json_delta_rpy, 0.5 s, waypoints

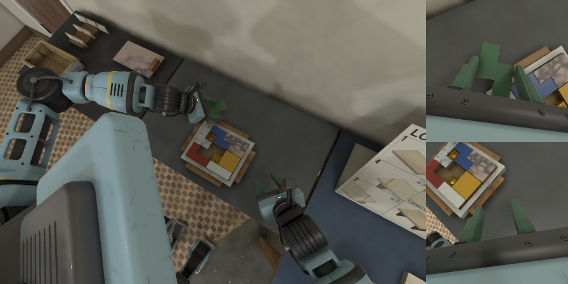R 487 -194 100, 45 55 -71, 77 -63 0, 44. L 625 69 73, 48 -41 -78, -66 -75 0, 58. Base. Camera 370 -159 746, 21 24 -95, 52 -85 -10

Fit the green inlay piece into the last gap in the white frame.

{"right": {"position": {"x": 0.0, "y": 0.0, "z": -0.2}}, "left": {"position": {"x": -87.7, "y": -36.2, "z": -0.9}, "rotation": {"roll": -0.5, "pitch": 0.3, "yaw": -32.9}, "grip": 0.44}}
